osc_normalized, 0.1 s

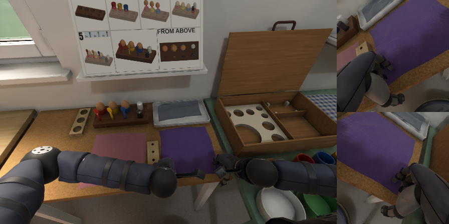R 316 -258 19, -11 15 -98, 99 -10 -13, 40, tips 15 9 125, 15 84 125, 6 43 74, -9 40 66, -22 39 59. L 340 -71 19, -12 -8 -99, -99 10 12, 40, tips 15 -9 124, 15 -86 125, 6 -43 75, -10 -40 66, -21 -38 59. Base. Head -12 46. Camera 129 -16 617, 68 -14 -72, -21 -98 0

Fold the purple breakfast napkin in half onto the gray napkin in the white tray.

[0.003, -0.003, 0.019, 0.000, 0.000, 0.000, 0.41, 0.000, 0.000, 0.000, 0.000, 0.000, 0.000, 0.000, 0.000, 0.000, 0.000, 0.000, 0.000, 0.000, 0.000, 0.000, 0.004, 0.006, 0.025, 0.000, 0.000, 0.000, 0.49, 0.007, -0.072, -0.006, 0.006, 0.073, -0.006, 0.000, 0.000, -0.013, 0.000, 0.000, -0.013, -0.003, -0.006, -0.002, 0.000, 0.000, 0.000, 0.000, 0.000]
